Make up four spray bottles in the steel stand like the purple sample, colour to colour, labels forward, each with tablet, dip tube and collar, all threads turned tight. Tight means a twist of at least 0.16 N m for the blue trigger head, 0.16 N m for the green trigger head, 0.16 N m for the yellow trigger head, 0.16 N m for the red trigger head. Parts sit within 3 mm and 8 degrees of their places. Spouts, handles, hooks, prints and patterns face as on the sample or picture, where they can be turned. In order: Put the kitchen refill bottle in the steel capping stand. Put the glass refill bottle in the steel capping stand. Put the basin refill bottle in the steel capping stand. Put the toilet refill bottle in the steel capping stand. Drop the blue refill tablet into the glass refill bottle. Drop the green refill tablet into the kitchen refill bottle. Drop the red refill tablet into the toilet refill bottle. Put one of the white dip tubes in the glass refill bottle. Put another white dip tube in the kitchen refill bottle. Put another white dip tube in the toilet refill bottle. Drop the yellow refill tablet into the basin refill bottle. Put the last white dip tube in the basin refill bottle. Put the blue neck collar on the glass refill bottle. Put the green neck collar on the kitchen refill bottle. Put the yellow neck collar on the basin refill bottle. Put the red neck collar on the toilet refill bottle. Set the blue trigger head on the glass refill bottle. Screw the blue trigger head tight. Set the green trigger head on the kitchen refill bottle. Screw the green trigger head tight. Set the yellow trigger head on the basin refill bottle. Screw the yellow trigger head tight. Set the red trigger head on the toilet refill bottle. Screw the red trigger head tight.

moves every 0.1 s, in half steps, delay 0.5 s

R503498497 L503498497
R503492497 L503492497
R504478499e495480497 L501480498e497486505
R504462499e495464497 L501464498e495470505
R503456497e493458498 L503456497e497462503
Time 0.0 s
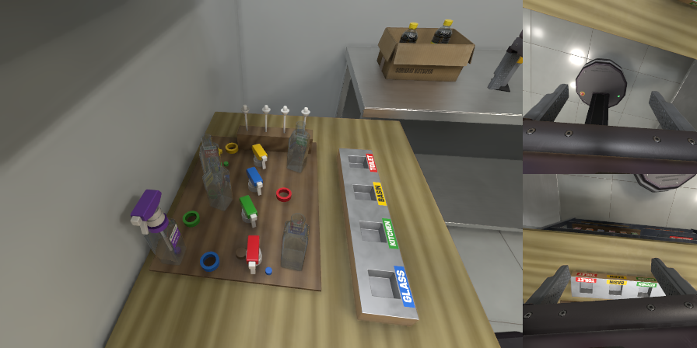C545 R624568365500600500505500400110e695476376 L621557263500600500495500600110e673451210

R503458497e493460498 L505460497e497464503
R504468499e492466500 L503470497e493470506
Re492482500 L501486498
hold
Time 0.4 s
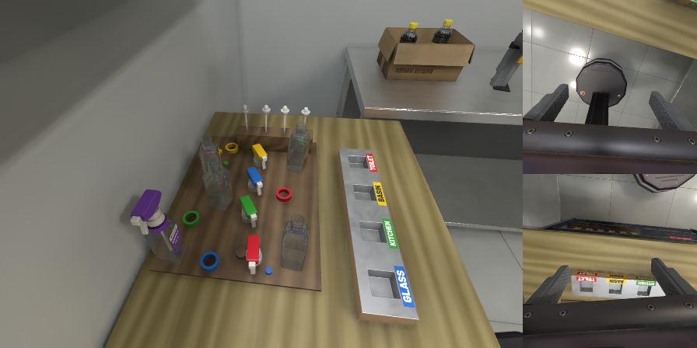C545 R624563365500600500505500400110e696471376 L621553263500600500495500600110e673447210

hold
hold
hold
hold
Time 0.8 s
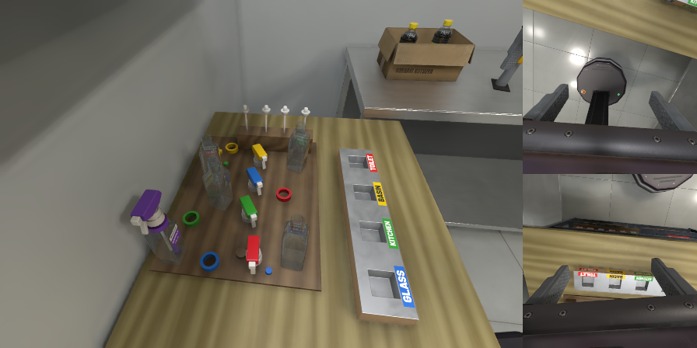C545 R624557365500600500505500400110e695465376 L621546263500600500495500600110e673440210

B501497504
B502491510
B503485517
B504479524
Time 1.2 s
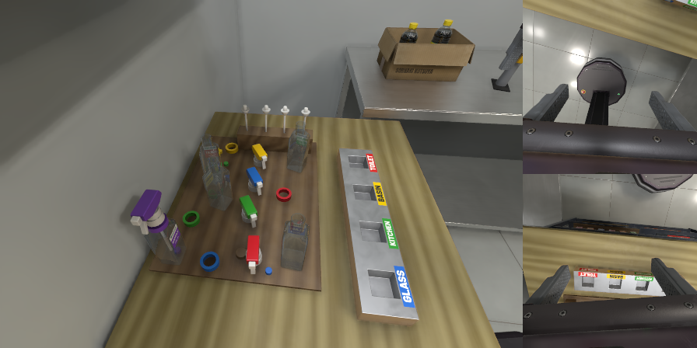C545 R624557365500600500505500400110e695465376 L621546263500600500495500600110e673440210

B506473530
B507468536
B508463541
B510459546
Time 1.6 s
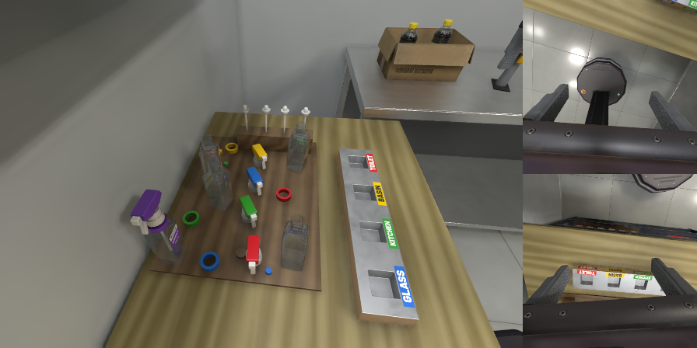C545 R620557365500600500508500400110e691465378 L620546262500600500492500600110e673440212

L503498497 B511456551
B512454554
B512451556
B513450558
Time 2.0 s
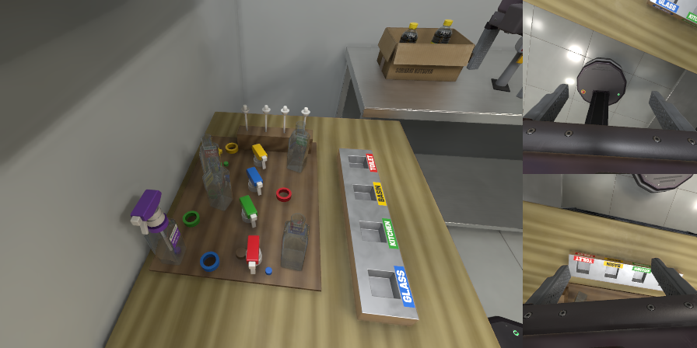C545 R605557367500600500519500402110e674465387 L616546265500600500481500598110e674440220

B513449559
B513448559
B512449558
B512451557
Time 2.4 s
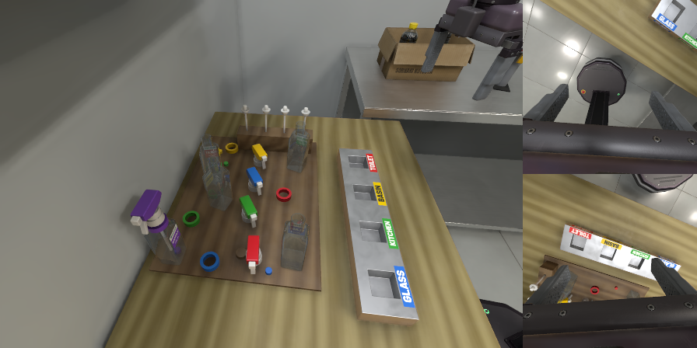C545 R581557364500600500535500406110e646465395 L609546265500600500465500594110e674440231

B512453554
R505496497 B511455551
B510458548
B509463543
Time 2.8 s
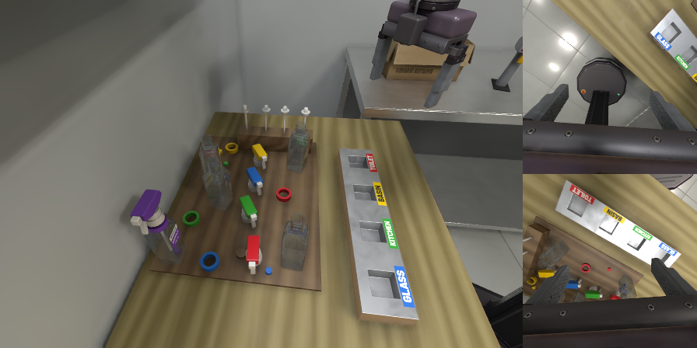C545 R556557357500600500551500414110e614465400 L602546265500600500449500586110e672440243

B507467538
B506472532
B505477526
B504483519
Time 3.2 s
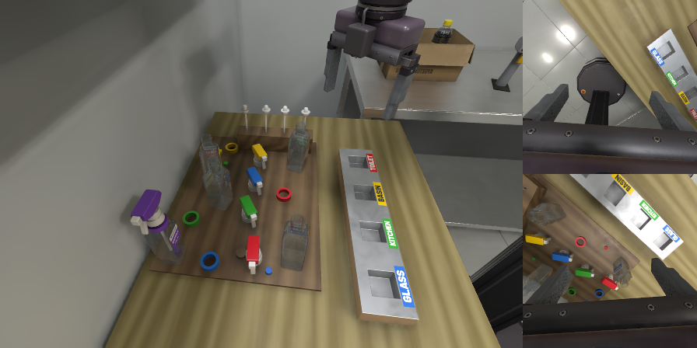C545 R535557347500600500565500424110e585465398 L595546264501600500435500576110e668440253

B502490512
B501496505
hold
hold
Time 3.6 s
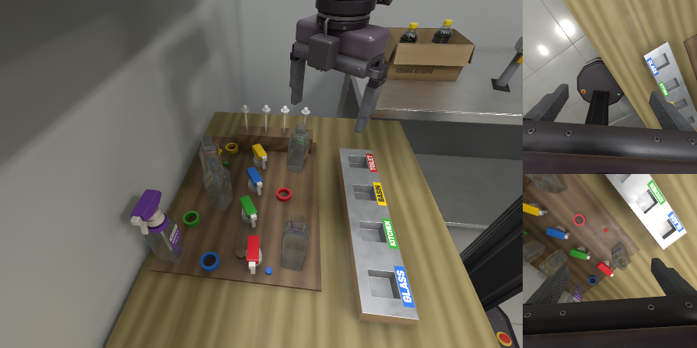C545 R523557339500600500572500431110e568465395 L591546263500600500428500569110e665440259

hold
hold
hold
hold
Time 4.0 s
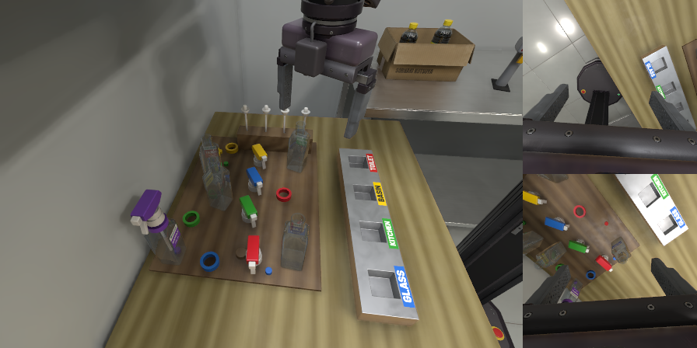C545 R521557337500600500574500432110e564465394 L591546262500600500426500568110e664440261

hold
hold
R510484508500498500460e508486498
R518472522500496500460e522474507
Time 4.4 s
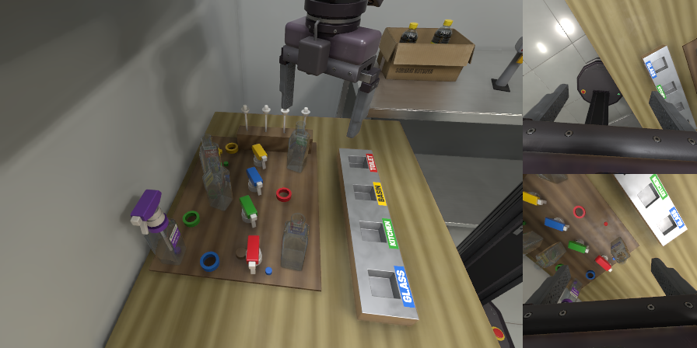C545 R521557337500600500574500432110e564465394 L591546262500600500426500568110e664440261

R532464546500486500460e544464526
R547462571500472500500e563460544
R555466587500456500460e575466551
R556474593500442500460
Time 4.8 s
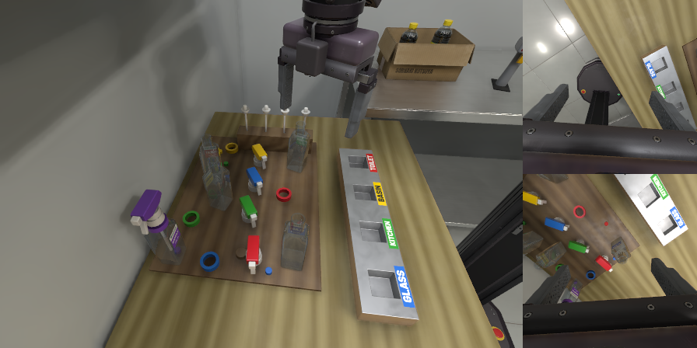C545 R521556338500600500574500433110e565464395 L591546262500600500426500568110e664440261

R555482594500436500500e582482545
R552486592502434500500e584484539
R548492593502434500500e580500540
R547496595502434500500e578512540
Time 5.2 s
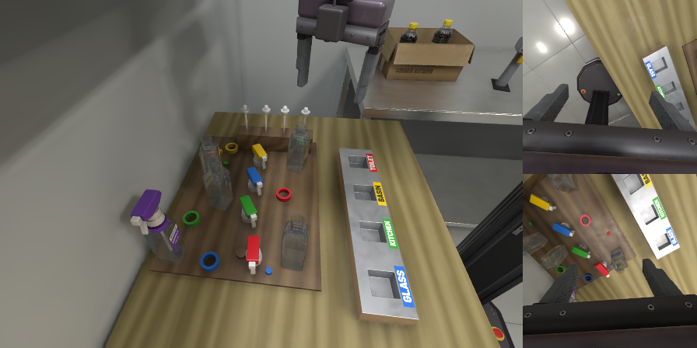C545 R529549352500600500587500450072e579456405 L591546262500600500426500568110e664440261

R543502598502432500500e573518537
R542508601502432500500e568522532
R536518600500434500500e559518522
R524528597500434502500e544522520
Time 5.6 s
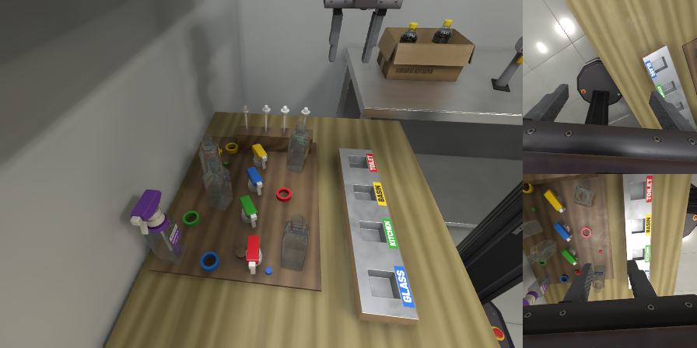C545 R541546373500600500600500498047e600453415 L591546262500600500426500568110e664440261

R507544587502432501500e514520515
R489560573502432500500e483512506 L502500500
R468574545502432500500
R450582515502432501500
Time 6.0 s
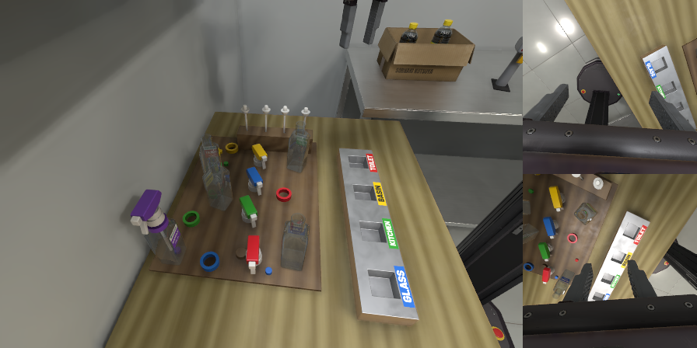C545 R550549398500600499585500553047e616458422 L591546262500600500426500568110e664440261

R441580486500432502500
R440576466500434500500
R443572453500440502500
R446568448500448502500
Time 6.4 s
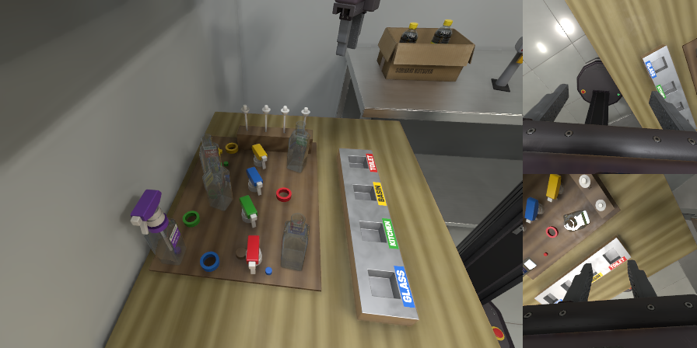C545 R547562411500600500553500585047e614462424 L591546262500600500426500568110e664440261

R457562453500464502500
R472556462500480502500
R484542477499490502500
R496528491
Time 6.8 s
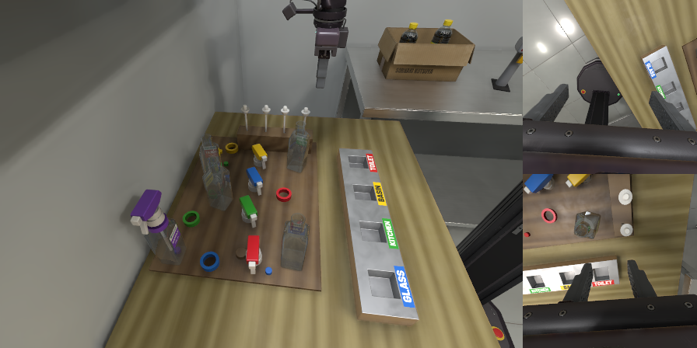C545 R533580405501600500506500600047e594468423 L590546262500600500426500568110e664440261

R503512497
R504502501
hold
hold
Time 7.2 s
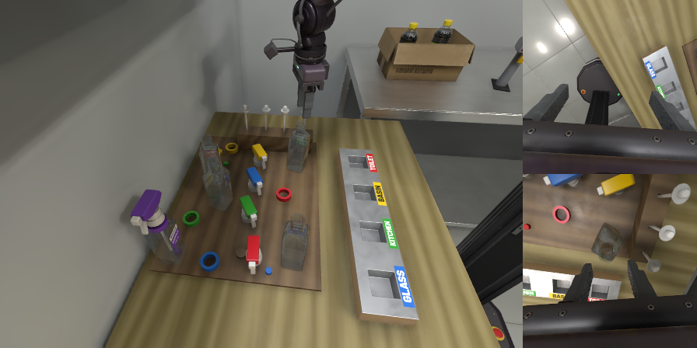C545 R525592397500600500487500599047e581476419 L590546262500600500426500568110e664440261

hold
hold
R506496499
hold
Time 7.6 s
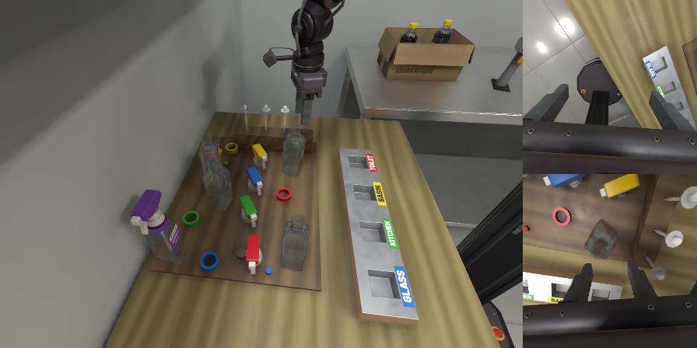C545 R525594397500600500487500599047e581477419 L591546262500600500426500568110e664440261

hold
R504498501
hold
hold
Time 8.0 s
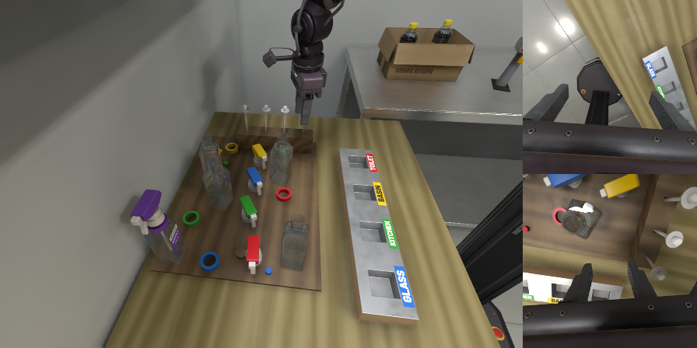C545 R525594396500600500487500599047e581477419 L590546262500600500426500568110e664440261

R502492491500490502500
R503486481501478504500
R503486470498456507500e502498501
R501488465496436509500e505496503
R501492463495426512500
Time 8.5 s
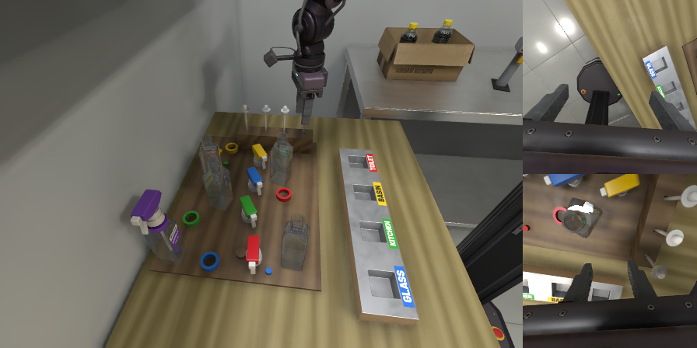C545 R526594397500600500487500599047e581477419 L591546262500600500426500568110e664440261

R497494462492422510500
R487494466490420509500
R480496470488420509500
R472498480487422507500
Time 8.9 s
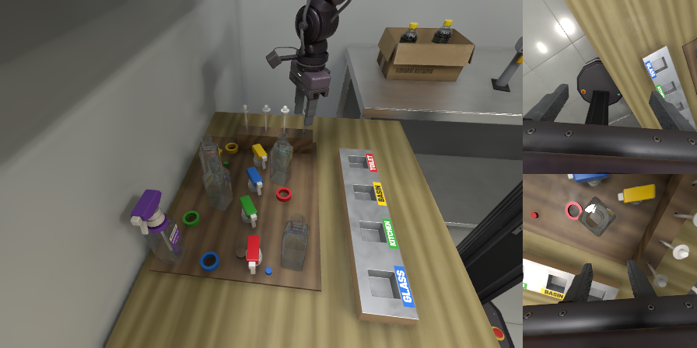C545 R525592390495600498456500590047e582476420 L591546262500600500426500568110e664440261

R467500490488422503500
R467500498488428503500
R470504503488438503500e467532486
R477510506492460502500
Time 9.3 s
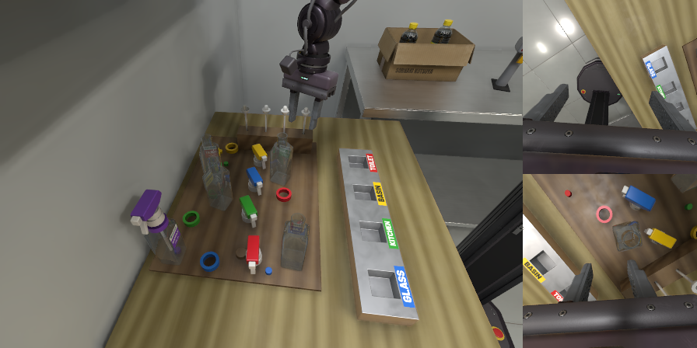C545 R522591383492599486412500548047e581474418 L591546262500600500426500568110e664440261

R489514505498482500500
R497510505
R502502501500500500500
hold
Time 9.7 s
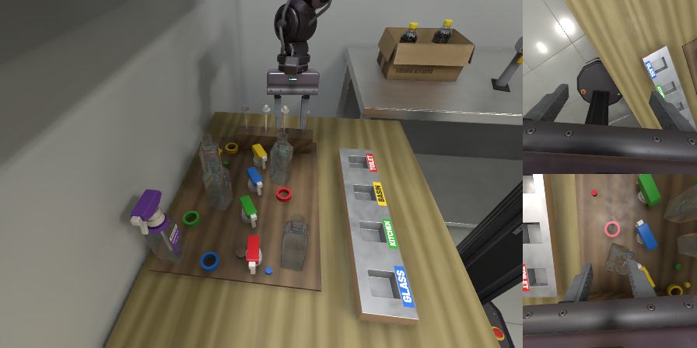C545 R514592382501597475400500495047e574478415 L590546262500600500426500568110e664440261

hold
R504510501
R502522501
R502532501
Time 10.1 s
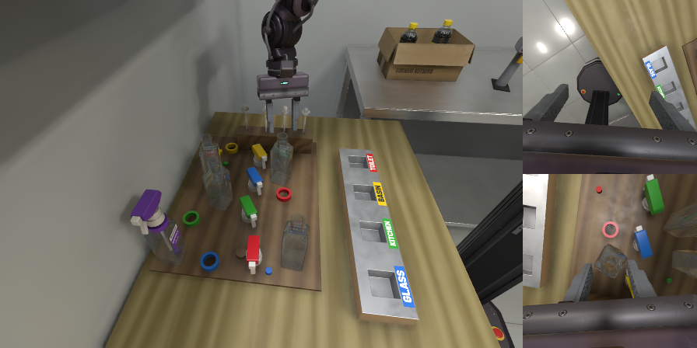C545 R512594383503597474401500487047e572481414 L591546262500600500426500568110e664440261

R503536503
R504532501
R504522499
R506510499
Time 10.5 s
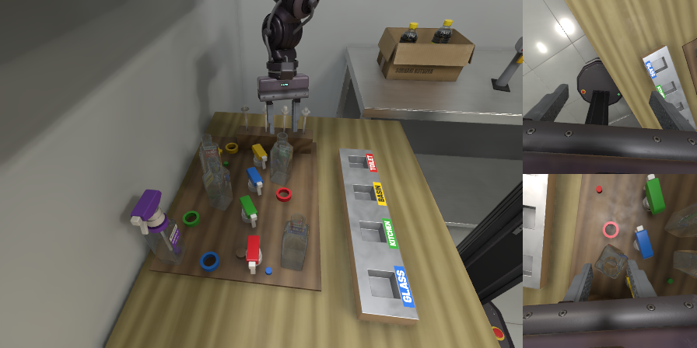C545 R512597383503597474401500487047e571483413 L591546262500600500426500568110e664440261

R504500501
hold
hold
R502498501500500500475
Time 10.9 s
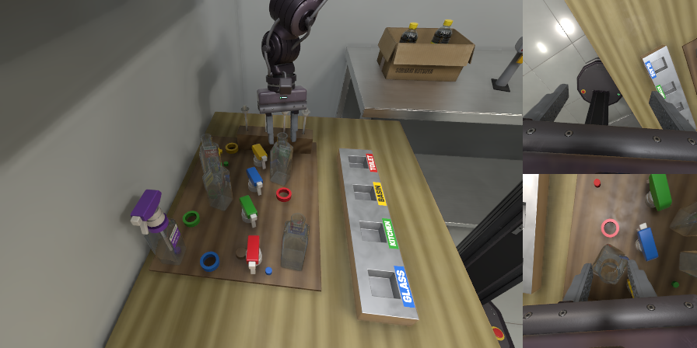C545 R512604383503597474401500487047e569487413 L591546262500600500426500568110e664440261

hold
R504498499
hold
hold
hold
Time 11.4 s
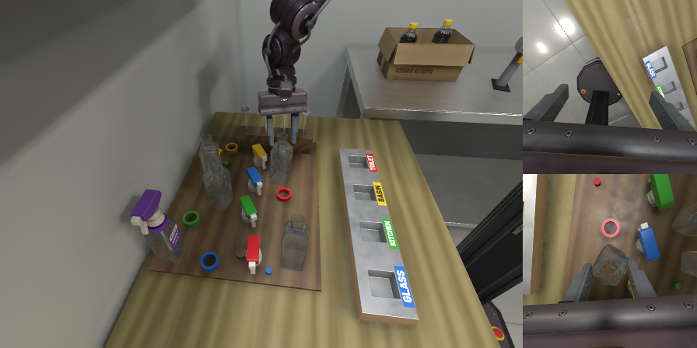C545 R512604383503597474401500487047e569487412 L591546262500600500426500568110e664440261

hold
hold
R506482499500500500492
R511466495500502500500
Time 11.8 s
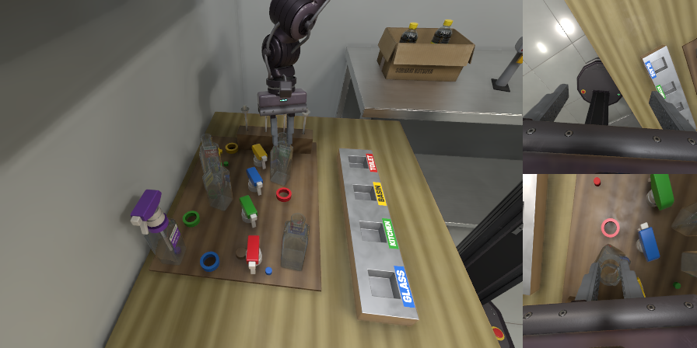C545 R512605383504597474401500487026e569487412 L591546262500600500426500568110e664440261

R534454479500514502500
R556452459500528500500
R568460442500542500500
R571474430500550500500e534484520
R567484423498554500500
R564488420498556500500
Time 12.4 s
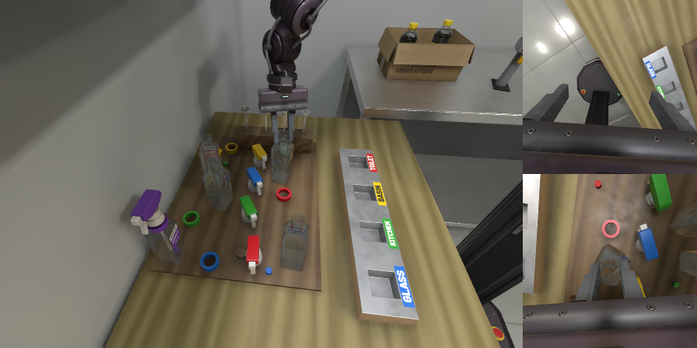C545 R514600382503597475401500489026e572481414 L590546262501600500426500568110e664440261

R562490420500556498500
R562488420500554498500
R567488421500554500500
R572490424500554500500
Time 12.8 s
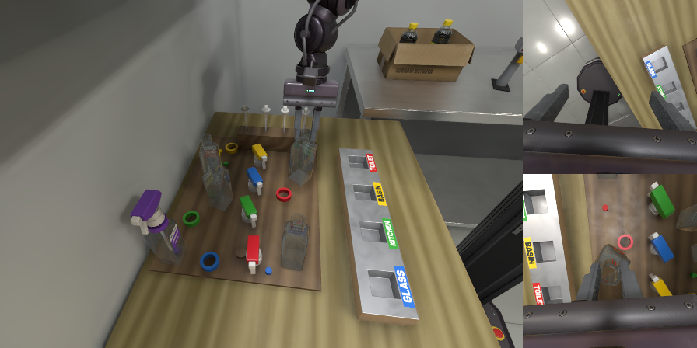C545 R528593368494597475403499523025e580475418 L591546262500600500426500568110e664440261

R575492430500552500500
R575496436500548500500
R560504450500532500500
R543512466500516500500
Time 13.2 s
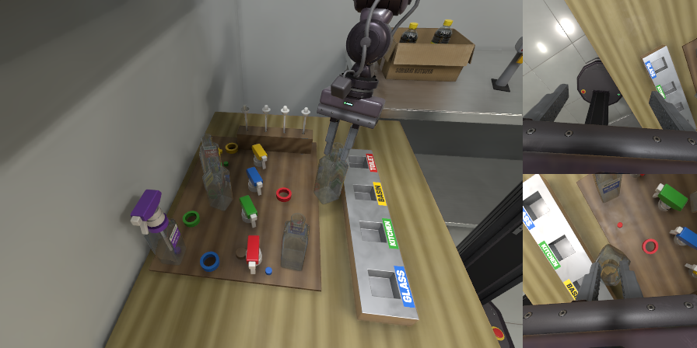C545 R541590350484597480421500561025e578479418 L590546262501600500426500568110e664440261

R525520485
R512524497500502500500
R505516503
hold
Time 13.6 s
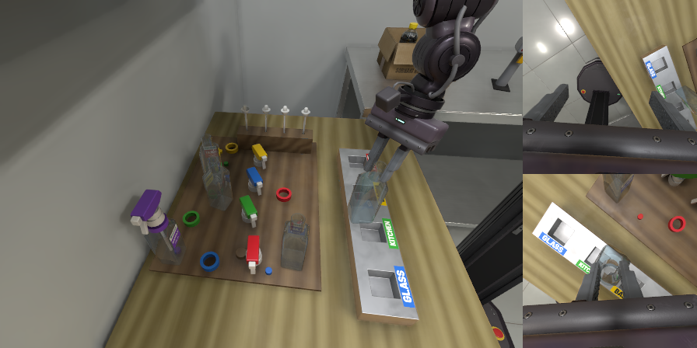C545 R557589335478597486448500585025e566495411 L591546262500600500426500568110e664440261

hold
hold
R503500497500502500500
R503502497
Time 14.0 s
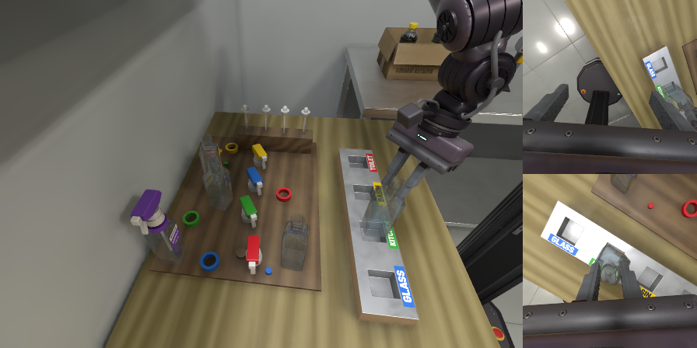C545 R561594332477597488452500588025e564500408 L591546262500600500426500568110e664440261

R504506499
R504512501
R504518499
R502522500
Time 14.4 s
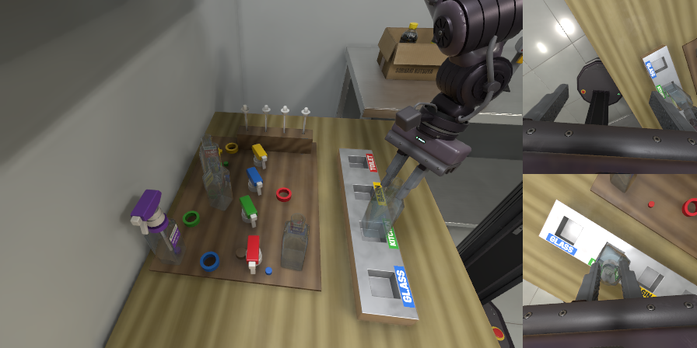C545 R561594332477597488452500588025e563500408 L591546262500600500426500568110e664440261

R502524500
R504524499
R504518501
R504510501
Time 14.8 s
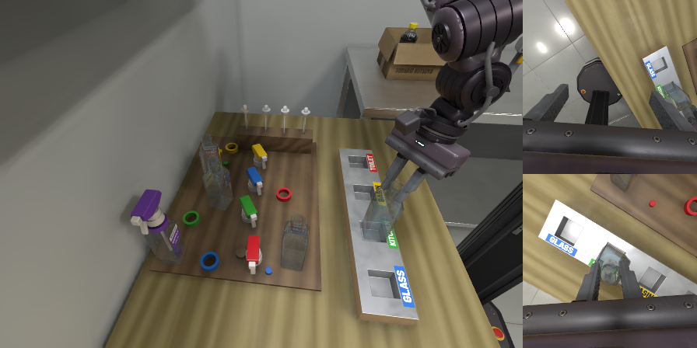C545 R561597331477597488453500588025e563502407 L591546262500600500426500568110e664440261

hold
hold
hold
R502498500500502500517
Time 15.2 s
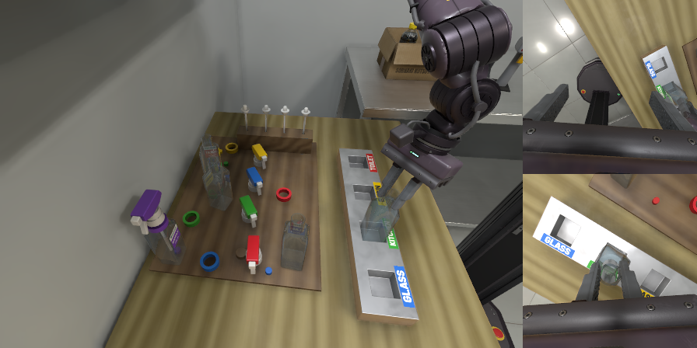C545 R561603331477597488453500588025e562504407 L591546262500600500426500568110e664440261

hold
hold
hold
hold
hold
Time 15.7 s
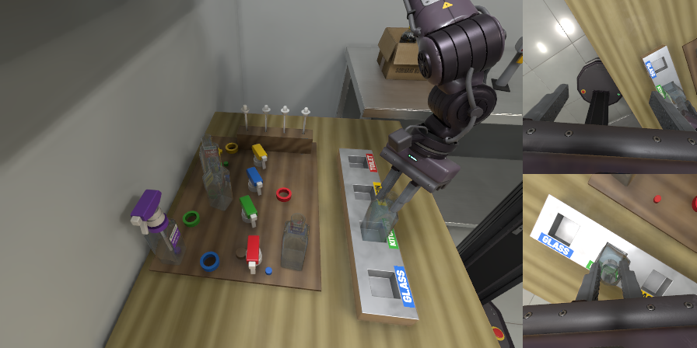C545 R561603331477597488453500588025e562504406 L591546262500600500426500568110e664440261

hold
hold
R502484501500500500504
R502466501
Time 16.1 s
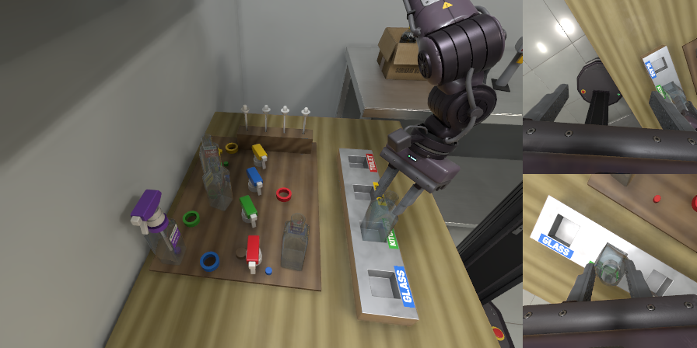C545 R561603331477597488454500589042e562504406 L591546262500600500426500568110e664440261

R499452496499496502500
R489448490497492505500
R473456466493484512500
R455470443486472520500
R438480433483462521500
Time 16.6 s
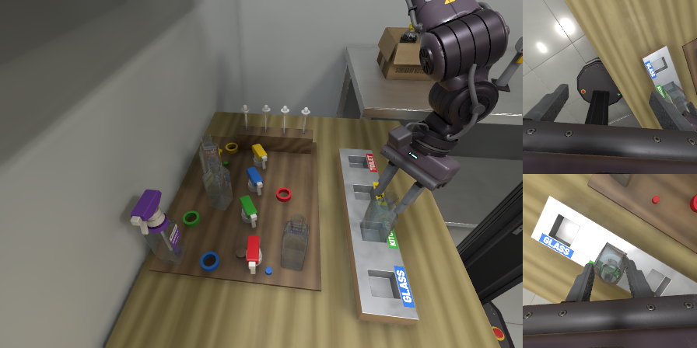C545 R561600331477597488454500589042e563503407 L591546262500600500426500568110e664440261

R423482439486460518500
R414488462501458504500
R408492486517460487500
R412498502531464478500
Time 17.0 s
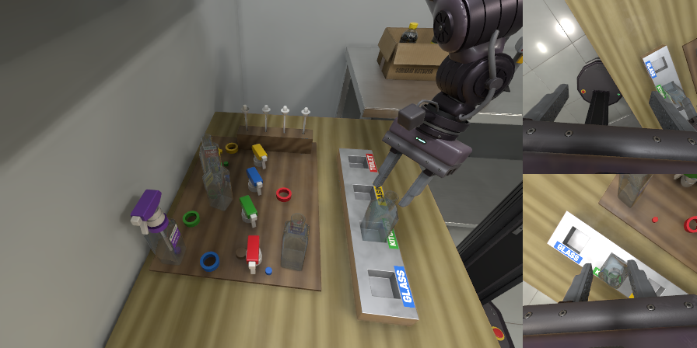C545 R555591324471593479442500582046e564500408 L591546262500600500426500568110e664440261

R420504510541468473500e447568406
R436508514539474476500e449542395
R448508513531480486500e461508413
R461512516523486492500e470486429
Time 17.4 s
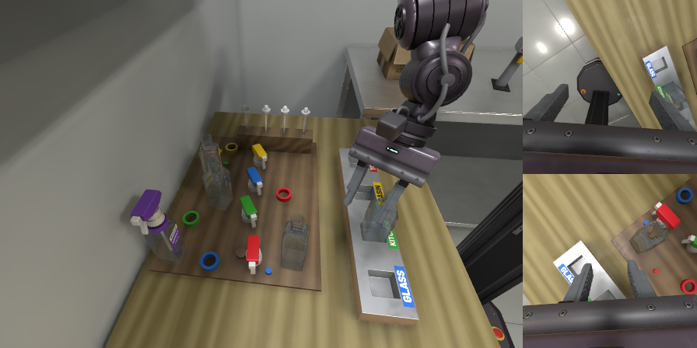C545 R535589315477593471420499560046e562502406 L591546262500600500426500568110e664440261

R475516515512492497500e483486459
R488516509e493496479
R499512504
hold
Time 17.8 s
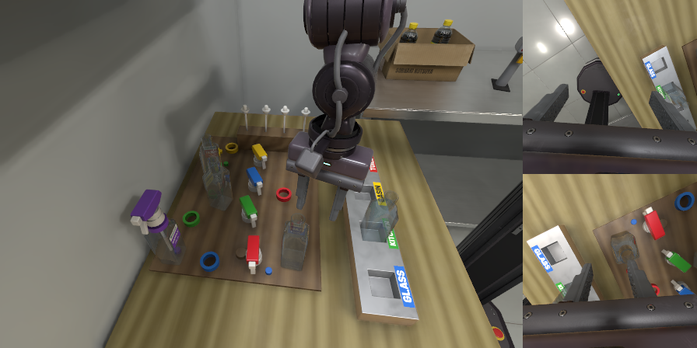C545 R519591318499600495409501541046e552511387 L590547262501600500426500568110e664440261

hold
hold
hold
hold
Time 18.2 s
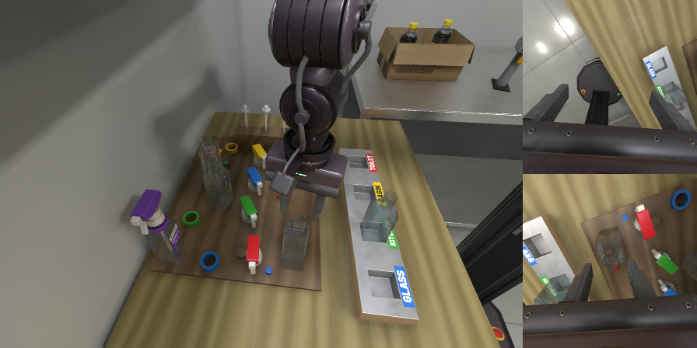C545 R515594320500600500408500538046e550509382 L591546262500600500426500568110e664440261

R504496501
hold
hold
hold
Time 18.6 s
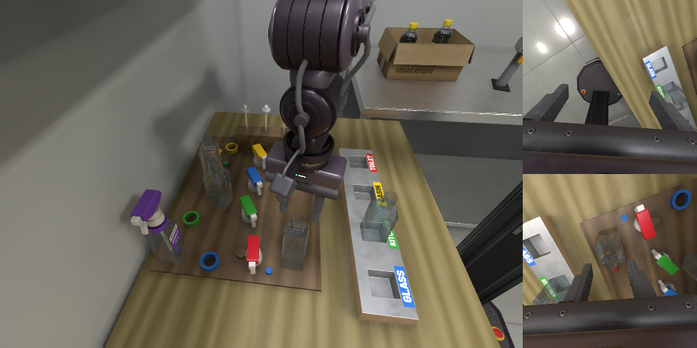C545 R515594319500600500408500538046e550509382 L591546262500600500426500568110e664440261

R504510501
R504522501e495498487
R502532501
R502534501
R505532503
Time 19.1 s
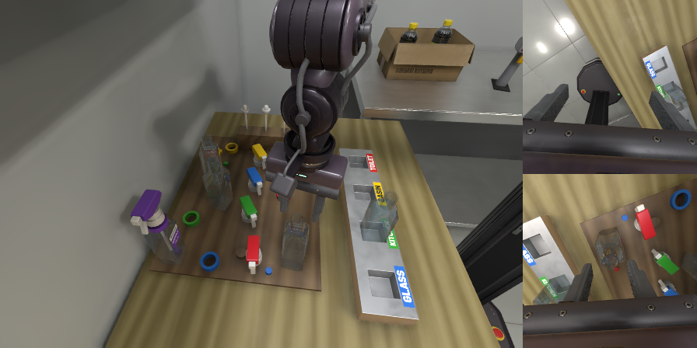C545 R515594320500600500408500538046e550509382 L591546262500600500426500568110e664440261

R504524501
R504512501
R504502501
hold
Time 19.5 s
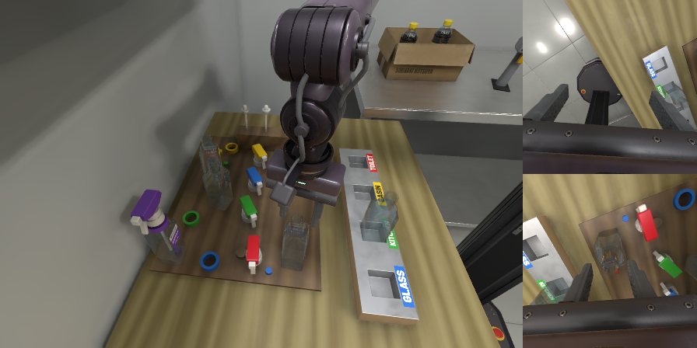C545 R515600320500600500408500538046e550510381 L591546262500600500426500568110e664440261

hold
R502498500502500500476
hold
hold
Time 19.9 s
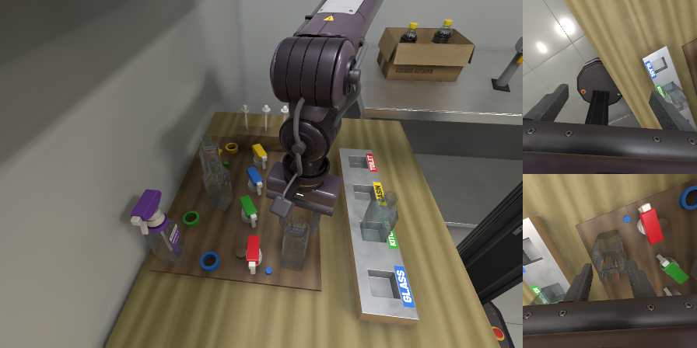C545 R515605320500600500408500538046e550511381 L591546262500600500426500568110e664440261

hold
hold
hold
hold
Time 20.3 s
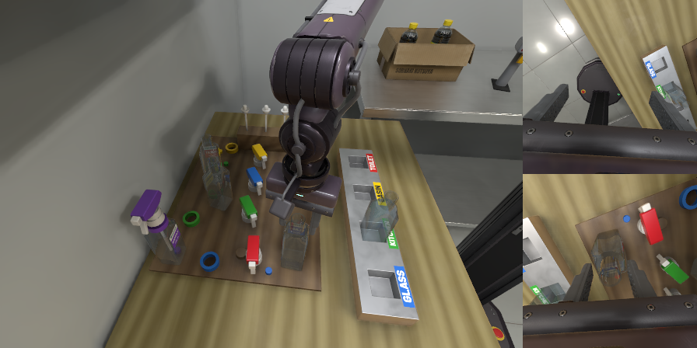C545 R515605320500600501408500538046e549511380 L591546262500600500426500568110e664440261

hold
hold
hold
R504482501499500502492
R510464499499506502500
